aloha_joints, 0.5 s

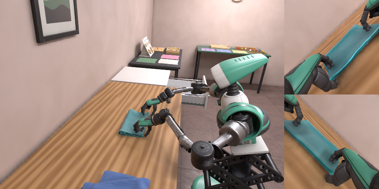R joints 81 53 -67 114 41 -61 49, 617 -125 822, 23 7 -97, 93 26 24, 43, tips 14 17 124, 24 74 125, 6 75 125, -10 40 66, -22 39 60. L joints 88 53 -74 116 39 -63 56, 610 120 822, 23 -5 -97, -95 21 -24, 44, tips 14 -16 124, 24 -76 125, 6 -76 125, -10 -40 66, -21 -39 59. Torso joints 121. Base. Camera 406 1203 1540, 17 -91 -39, -98 -20 3
[1.528, 0.920, -1.291, 2.016, 0.679, -1.099, 0.983, 0.46, 0.014, -0.016, 0.124, 0.024, -0.076, 0.125, 0.006, -0.076, 0.125, -0.010, -0.040, 0.066, -0.021, -0.039, 0.059, 1.420, 0.922, -1.164, 1.989, 0.711, -1.058, 0.852, 0.44, 0.014, 0.017, 0.124, 0.024, 0.074, 0.125, 0.006, 0.075, 0.125, -0.010, 0.040, 0.066, -0.022, 0.039, 0.060, 0.121, 0.000, 0.000, 0.000]

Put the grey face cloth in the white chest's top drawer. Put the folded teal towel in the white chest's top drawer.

[1.519, 0.904, -1.293, 1.991, 0.651, -1.082, 0.990, 0.30, 0.015, -0.023, 0.124, 0.024, -0.066, 0.125, 0.006, -0.066, 0.125, -0.010, -0.040, 0.066, -0.022, -0.039, 0.059, 1.411, 0.905, -1.166, 1.963, 0.684, -1.034, 0.854, 0.28, 0.015, 0.024, 0.124, 0.024, 0.065, 0.125, 0.006, 0.065, 0.125, -0.010, 0.040, 0.066, -0.021, 0.039, 0.060, 0.121, 0.000, 0.000, 0.000]
